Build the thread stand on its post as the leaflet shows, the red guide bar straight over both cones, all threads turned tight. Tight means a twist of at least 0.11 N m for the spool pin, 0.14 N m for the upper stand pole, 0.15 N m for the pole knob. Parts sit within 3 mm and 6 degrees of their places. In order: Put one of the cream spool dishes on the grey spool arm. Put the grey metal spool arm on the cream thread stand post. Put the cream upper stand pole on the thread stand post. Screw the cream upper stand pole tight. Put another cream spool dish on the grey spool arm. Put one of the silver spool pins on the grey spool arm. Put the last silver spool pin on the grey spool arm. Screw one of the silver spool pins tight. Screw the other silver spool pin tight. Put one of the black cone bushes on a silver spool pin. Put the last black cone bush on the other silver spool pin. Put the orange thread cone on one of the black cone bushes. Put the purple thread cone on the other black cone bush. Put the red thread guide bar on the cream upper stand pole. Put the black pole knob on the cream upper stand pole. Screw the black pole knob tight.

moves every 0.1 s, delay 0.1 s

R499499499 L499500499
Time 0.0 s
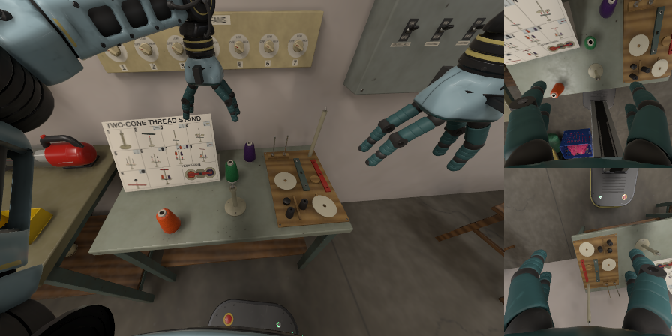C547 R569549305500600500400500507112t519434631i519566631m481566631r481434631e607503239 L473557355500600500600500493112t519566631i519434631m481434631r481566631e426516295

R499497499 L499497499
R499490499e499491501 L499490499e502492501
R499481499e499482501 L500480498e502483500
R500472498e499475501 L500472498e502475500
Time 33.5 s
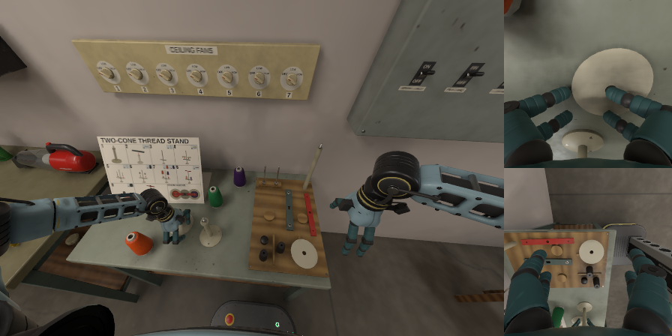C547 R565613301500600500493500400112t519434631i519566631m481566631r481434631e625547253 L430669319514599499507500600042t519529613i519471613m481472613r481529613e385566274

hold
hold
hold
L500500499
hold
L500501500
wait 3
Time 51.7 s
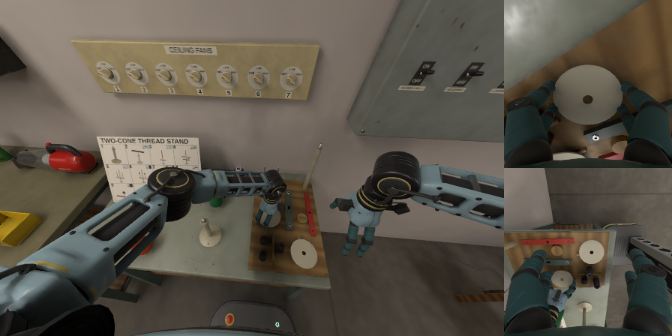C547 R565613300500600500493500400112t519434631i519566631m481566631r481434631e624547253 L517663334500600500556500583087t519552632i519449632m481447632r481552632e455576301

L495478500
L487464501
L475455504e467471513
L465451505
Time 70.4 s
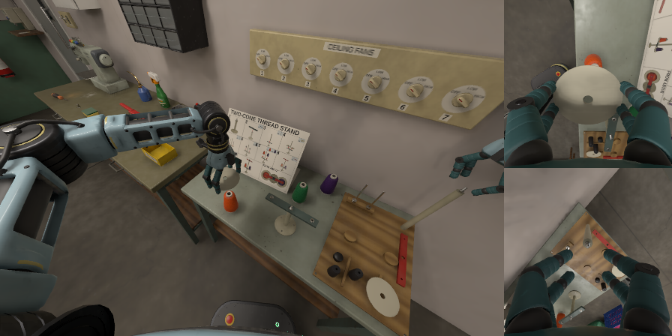C547 R650589323500600500519500402042t519471631i519529631m481529631r481471631e625543251 L477609341500600500556500583086t519551632i519449632m481448632r481552632e412547300

Li502521500m502525500r502477500
Li502521500m502525500r502478500
Li502521500m502525500r502478500
R498499499 Li502521500m502525500r502478500
Li502521500m502525500r502477500
Li502521500m502525500r502477500
Li502521500m502525500r502478500
Li502521500m502525500r502478500
Rt500501500i500499501r500502500 Li502521500m502525500r502478500
R499502499t500505500i500496501m500496501r500505500 Li502521500m502525500r502477500
R499508499 Li502521500m502525500r502477500
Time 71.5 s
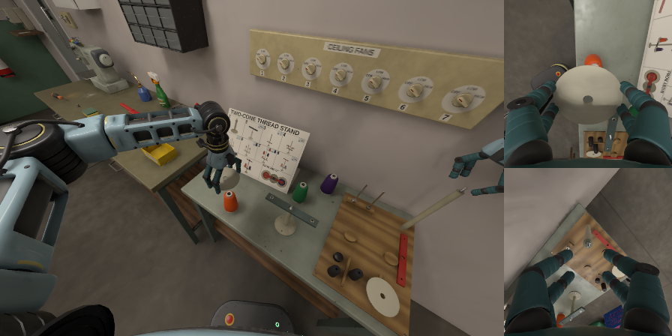C547 R650590323500600500519500402041t519472631i519529631m481529631r481472631e625543251 L477609341500600500556500583086t519551632i519449632m481448632r481552632e412547300

R500518499i500495500m500495500 Li502521500m502525500r502477500
R500529499t500503499i500495499m500496499r500505499 Li502521500m502525500r502478500
R500537499t500501500i500498500m500498500r500501500 Li502521500m502525500r502478500
R499541498t500499500m500499500 Li502521500m502525500r502477500
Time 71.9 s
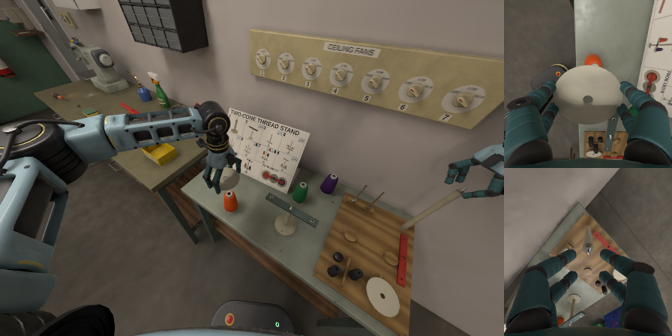C547 R650597323500600500519500402031t519477631i519524631m481524631r481477631e625545251 L477609341500600500556500583086t519551632i519449632m481448632r481551632e412547300

R499538498t500499500r500499500 Li502521500m502525500r502477500
R499532498t500499500 Li502521500m502525500r502477500
R499521498 Li502521500m502525500r502477500
Li502521500m502525500r502477500
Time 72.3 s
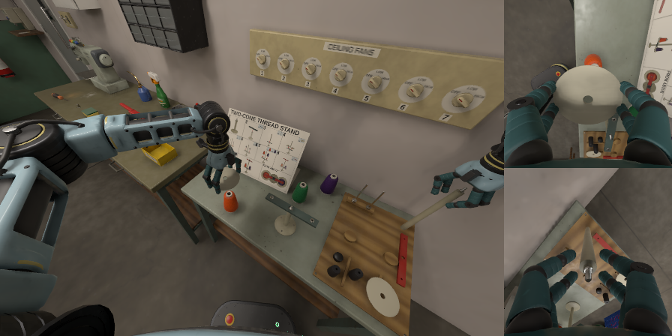C547 R650610323500600500519500402032t519476631i519524631m481524631r481476631e625548250 L477609341500600500556500583086t519551632i519449632m481448632r481551632e411547300

Li502521500m502525500r502477500
Li502521500m502525500r502477500
R499499499 Li502521500m502525500r502477500
Li502521500m502525500r502477500
Li502521500m502525500r502477500
R498499499 Li502521500m502525500r502477500
R497499499 Li502521500m502525500r502477500
Li502521500m502525500r502477500
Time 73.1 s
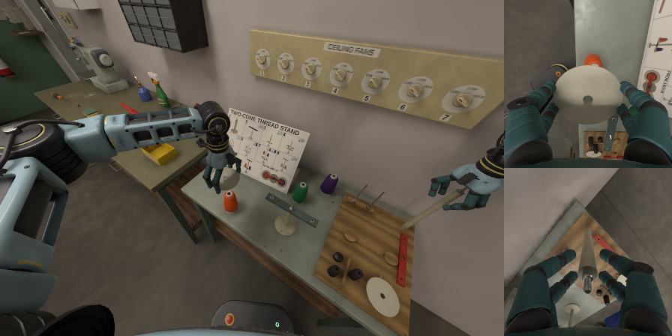C547 R650612323500600500519500402032t519476631i519524631m481524631r481476631e625549250 L477609341500600500556500583086t519551632i519449632m481448632r481551632e412547300

Li502521500m502525500r502477500
Li502521500m502525500r502477500
Li502521500m502525500r502477500
Li502521500m502525500r502477500
Rt500501500i500498500m500499500r500501500 Li502521500m502525500r502477500
Rt500511500i500489500m500489500r500511500 Li502521500m502525500r502477500
Rt500505499i500491498m500492498r500508498 Li502521500m502525500r502477500
Rt500504500i500495500m500495500r500505500 Li502521500m502525500r502477500
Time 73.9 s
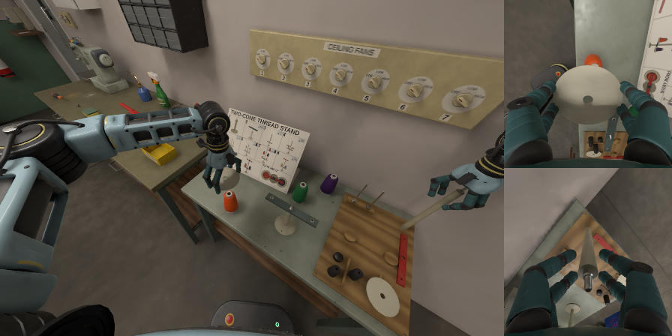C547 R650612323500600500519500402028t519478631i519522631m481522631r481478631e625549250 L477609341500600500556500583086t519551632i519449632m481448632r481551632e412547300

Rt500504500i500495500m500495500r500505500 Li502521500m502525500r502477500
Rt500503501m500497501r500503501 Li502521500m502525500r502477500
Rt500504500i500499500m500496500r500504500 Li502521500m502525500r502477500
Rt500505498i500490496m500492497r500508497 Li502521500m502525500r502477500
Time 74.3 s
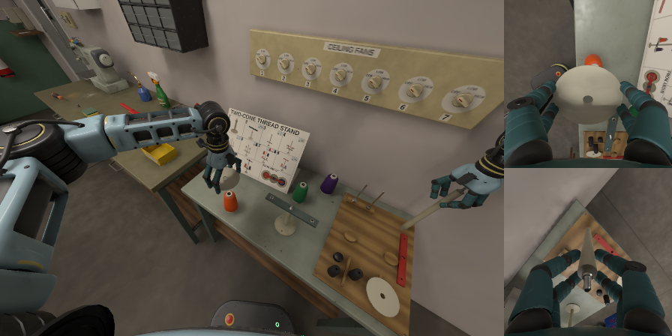C547 R650612323500600500519500402016t519484631i519516632m481515631r481485631e625549250 L477609341500600500556500583086t519551632i519449632m481448632r481551632e412547300

Rt500512494i500479490m500483491r500517491 Li502521500m502525500r502477500
Rt500516492i500472485m500477487r500523487 Li502521500m502525500r502477500
Rt500516492 Li502521500m502525500r502477500
R499492499t500518492i500471484m500482490r500518490 Li502521500m502525500r502477500
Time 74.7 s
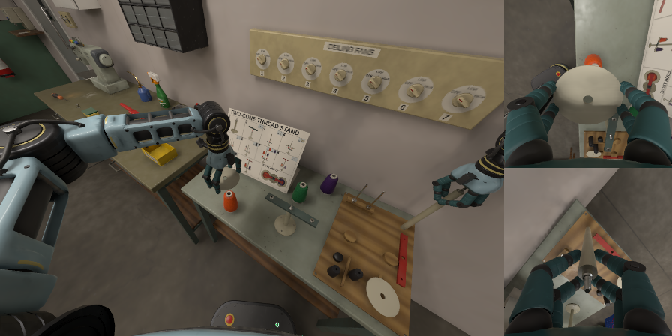C547 R650612323500600500519500402013t519485630i519514631m481506627r481494627e625549250 L477609341500600500556500583086t519551632i519449632m481448632r481551632e411547300

R498483499 Li502521500m502525500r502477500
R492476494500494500500 Li502521500m502525500r502477500
R481474487500483500500 Li502521500m502525500r502477500
R467475478500469500500 Li502521500m502525500r502477500
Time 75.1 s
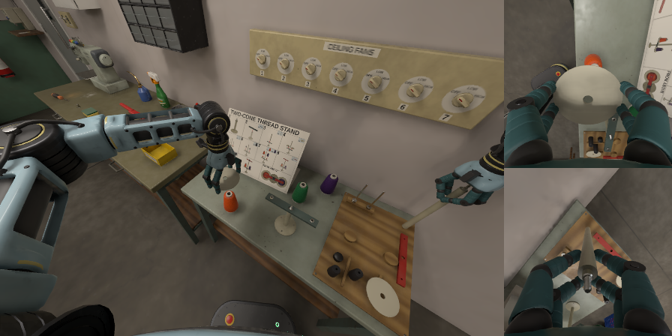C547 R649608323500600500520500402013t519485630i519514631m481505627r481495627e625548249 L477609341500600500556500583086t519551632i519449632m481448632r481551632e411547300

R455477471500457500500 Li502521500m502525500r502477500
R447478469500448501500 Li502521500m502525500r502477500
R444479472500444501500 Li502521500m502525500r502477500
R443479480499443501500 Li502521500m502525500r502477500
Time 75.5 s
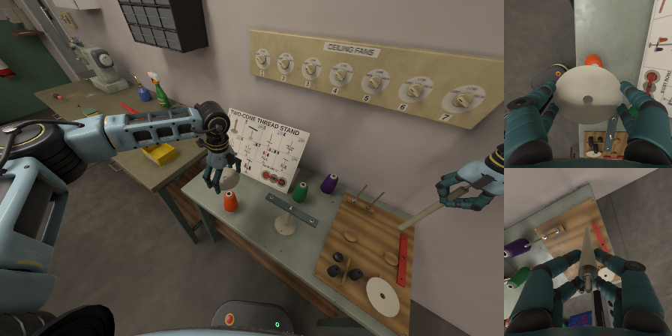C547 R637600315501600501560500420013t519485630i519514631m481505627r481495627e628550238 L477609341500600500556500583086t519551632i519449632m481448632r481551632e411547300

R443480488499443501500 Li502521500m502525500r502477500
R443479497499442501500 Li502521500m502525500r502477500
R442479503499442501500 Li502521500m502525500r502477500
R442478507499442501500e497486524 Li503521500m503525500r502477500
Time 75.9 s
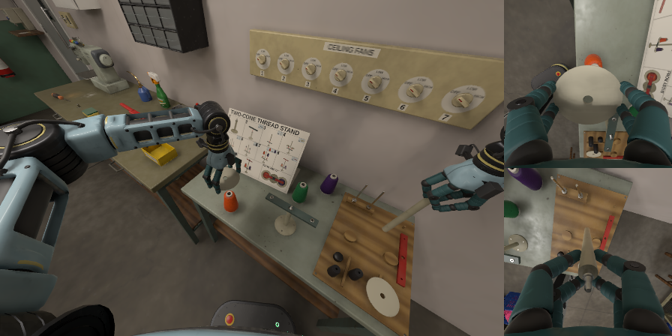C547 R618593310501600501597500474013t519485630i519514631m481505627r481495627e628550234 L477609341500600500556500583086t519551632i519449632m481448632r481551632e412547300

R441478510500443501500e495482528 Li503521500m503525500r503477500
R441478512500443501500e493479532 Li503521500m503525500r503477500
R441478513500443501500 Li503521500m503525500r503477500
R440478515500442501500 Li503521500m503525500r503477500
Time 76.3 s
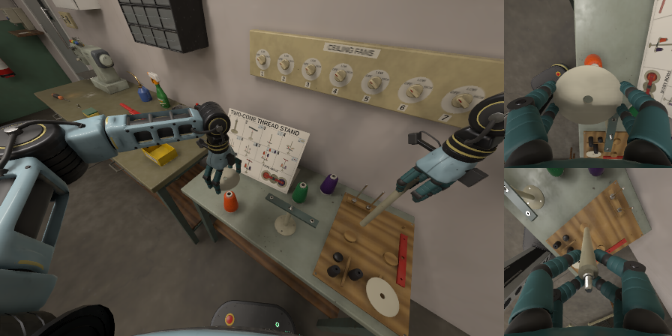C547 R599586313501600500592499540013t519485630i519514631m481505627r481495627e627545243 L477609341500600500556500583086t519551632i519449632m481448632r481551632e412547300

R439478516500442501500 Li503521500m503525500r503477500
R437478518500442501500 Li503521500m503525500r503477500
R435479518500443501500e473476546 Li503521500m503525500r503477500
R434479518500443502500e468476546 Li503521500m503525500r503477500
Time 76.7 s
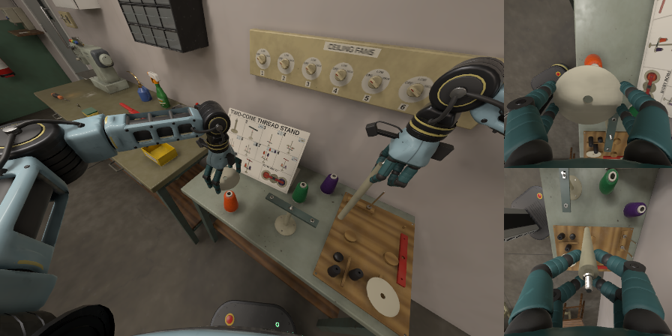C547 R579579318501600500546500589013t519485630i519514631m481505627r481495627e622538256 L477609341500600500556500583086t519551632i519449632m481448632r481551632e412547300

R433479518500443502500 Li503521500m503525500r503477500
R431478518500442501500 Li503521500m503525500r503477500
R430479518500442501500 Li503521500m503525500r503477500
R439487515500451501500 Li503520500m503525500r503477500
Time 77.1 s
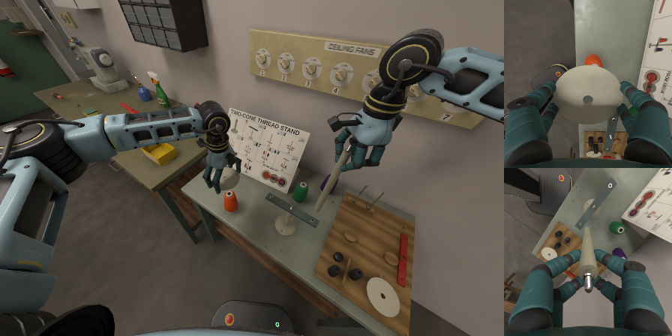C547 R557572324501600499481501598013t519485630i519514631m481505627r481495627e610530272 L477609341500600500556500583086t519551632i519449632m481448632r481551632e412547300

R454500511501464501500 Li503520500m503525500r503477500
R472508505501478501500 Li503521500m503525500r503477500
Li503521500m503525500r503477500
R496503499 Li503521500m503525500r503477500
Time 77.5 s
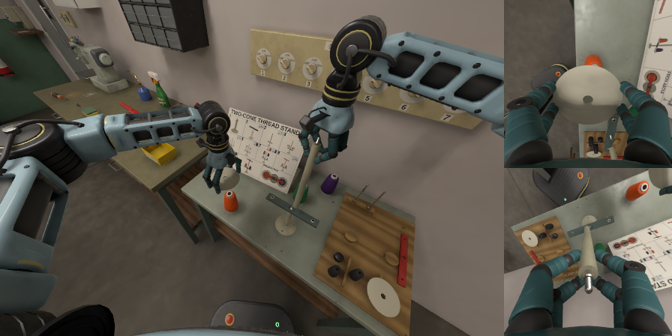C547 R540570329501600500438501578013t519485630i519514631m481505627r481495627e599528282 L477609341500600500556500583086t519551632i519449632m481448632r481551632e412547300

Li503521500m503525500r503477500
R499499499500500501500 Li503521500m503525500r503477500
Li503521500m503525500r503477500
R500500499 Li503521500m503525500r503477500
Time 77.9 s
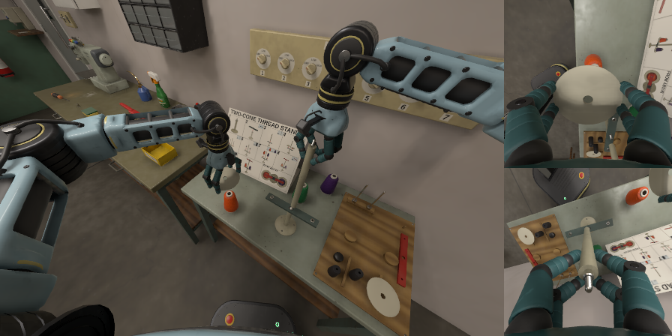C547 R539571329500600500435500576013t519485630i519514631m481505627r481495627e598529283 L477609341500600500556500583086t519551632i519449632m481448632r481551632e412547300

R501504500501500501500 Li503521500m503525500r503477500
R501508501502500502500 Li503521500m503525500r503477500
Re502501499 Li503521500m503525500r503477500
R501503500 Li503521500m503525500r503477500
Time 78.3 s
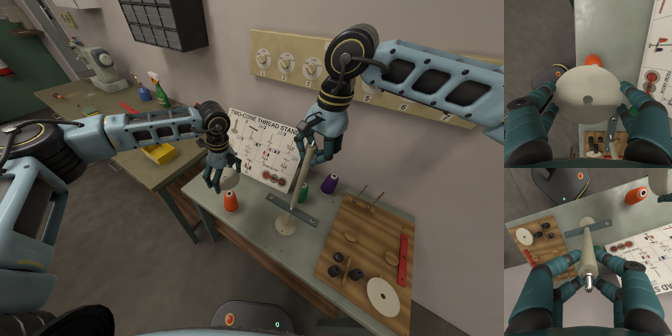C547 R539572329500600500435500576013t519485630i519514631m481505627r481495627e599530282 L477609341500600500556500583086t519551632i519449632m481448632r481551632e412547300

Li503520500m503525500r503477500
Li503520500m503525500r503477500
R500499498 Li503521500m503525500r503477500
Li503521500m503525500r503477500
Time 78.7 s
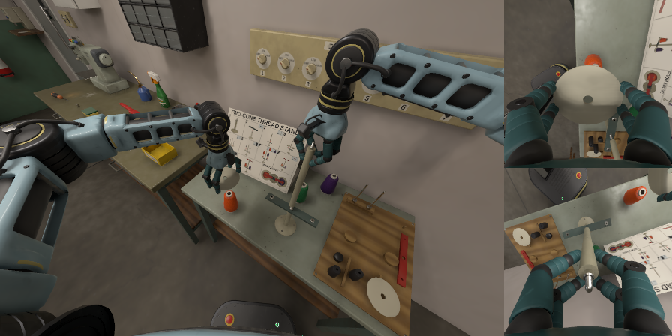C547 R539574330498600501435498576013t519485630i519514631m481505627r481495627e600530282 L477609341500600500556500583086t519551632i519449632m481448632r481551632e412547300

R500501498 Li503521500m503525500r503477500
R501503498 Li503521500m503525500r503477500
R502504498 Li503521500m503525500r503477500
R502504498 Li503520500m503525500r503477500
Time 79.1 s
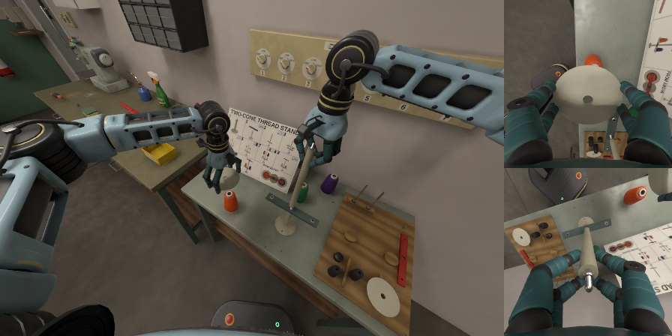C547 R539574330498600501435498576013t519485630i519514631m481505627r481495627e600530282 L477609341500600500556500583086t519551632i519449632m481448632r481551632e412547300

R501505499 Li503520500m503525500r503477500
R500505499 Li503521500m503525500r503477500
R499505499 Li503521500m503525500r503477500
R499504498 Li503521500m503525500r503477500
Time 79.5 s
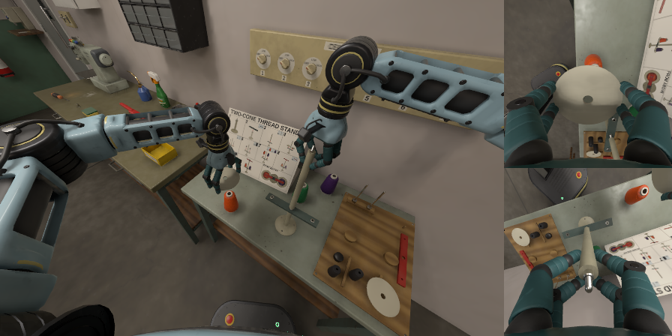C547 R540576330498600501435498576013t519485630i519514631m481505627r481495627e600531282 L477609341500600500556500583086t519551632i519449632m481448632r481551632e412547300

R500504498 Li503521500m503525500r503477500
R500502498 Li503521500m503525500r503477500
R500499499 Li503521500m503525500r503477500
R501499500 Li503521500m503525500r503477500
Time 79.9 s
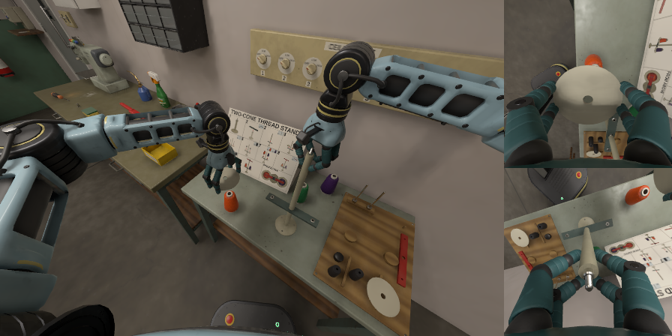C547 R539578329498600502435498576013t519486630i519514631m481505627r481495627e601531282 L477609341500600500556500583086t519551632i519449632m481448632r481551632e412547300

Li503521500m503525500r503477500
Li503521500m503525500r503477500
Lt498485501i503521500m503525500r503477500
Li503521500m503525500r503477500
Li503520500m503525500r503477500
R502499499500504500500 Lt499485501i503520500m503525500r503477500
R502499498500509500500 Li503520500m503525500r503478500
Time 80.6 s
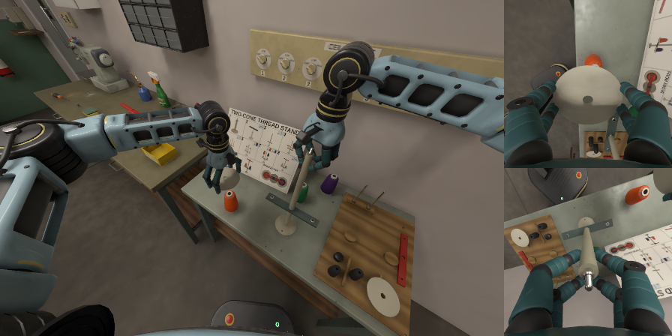C547 R539577329498600501435498576013t519485630i519514631m481505627r481495627e601531282 L477609341500600500556500583086t518551632i519449632m481448632r481551632e412547300

R502500497500517500500 Li503521500m503525500r503478500
R502500496500526500500 Li503521501m503525501r503478501
R503500493500540500500 Li503521501m503525501r503478501
R503500491500553500500 Li503521500m503525500r503478500
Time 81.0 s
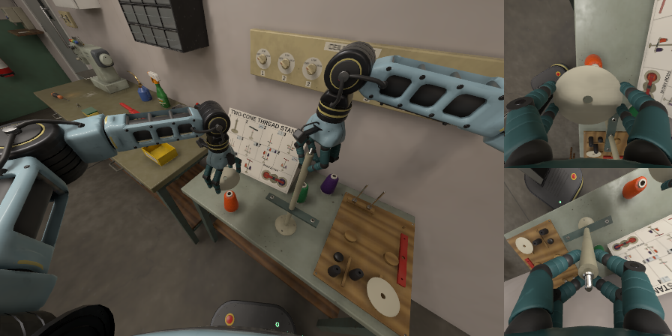C547 R539578329499600502449498586013t519485630i519514631m481505627r481495627e601531282 L477609341500600500556500583086t518551632i519449632m481448632r481551632e412547300

R502500489499563500500e503492494 Li503521500m503526500r503478500
R500500488499568499500e501489494 Li503521500m503526500r503478500
R498500488499569499500e499488495 Li503521500m503526500r503478500
R496500489500570499500e497489497 Li502521500m502526500r502478500
